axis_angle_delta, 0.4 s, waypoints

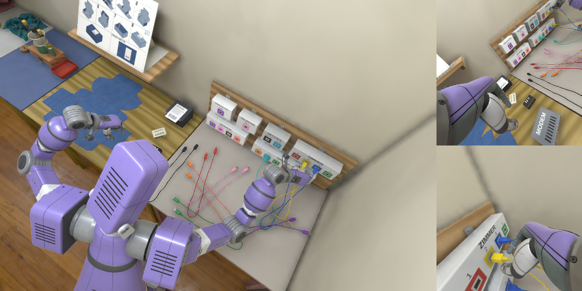R 577 -626 228, 75 -24 -62, -30 -95 0, 12, tips 15 28 124, 15 66 125, 6 43 74, -10 40 66. L 458 219 263, 0 -1 -100, -82 57 -1, 15, tips 15 -25 124, 15 -68 125, 6 -43 75, -10 -40 67. Base. Camera -33 -281 1251, 51 5 -86, 27 -96 10

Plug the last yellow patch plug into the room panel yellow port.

right position: 0.2 0.2 0.0; rotation: -0.35 0.93 0.08 0.1; gripper: 0.6; thumb: 0.0 0.4 0.0; index: 0.0 -0.4 0.0; middle: 0.0 0.0 0.0; ring: 0.0 0.0 0.0
left gripper: 1.6; thumb: 0.0 0.1 0.0; index: 0.1 0.0 0.0; middle: 0.0 0.0 0.0; ring: 0.0 0.0 0.0
base: 0.0 0.0 0.0
